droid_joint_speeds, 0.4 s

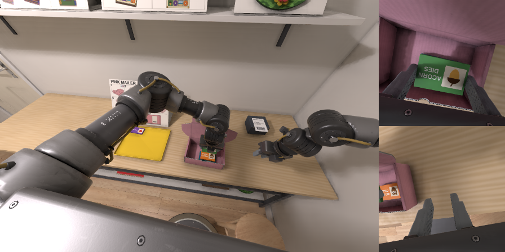R joints 92 49 -107 124 -60 -19 -20, 476 -252 162, 26 20 -95, 4 -98 -19, 29. L joints 88 -6 -111 89 -70 -17 5, 504 -23 103, 26 0 -97, -1 -100 0, 79. Torso joints 806. Base. Head 11 49. Camera 127 15 699, 65 13 -75, 19 -98 0

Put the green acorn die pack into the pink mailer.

[0.00, 0.00, 0.00, 0.00, 0.00, 0.00, 0.00, 0.73, -0.04, 0.00, -0.02, -0.04, 0.03, -0.02, -0.04, 0.37, 0.000, 0.000, 0.000, 0.000, 0.00, 0.00]
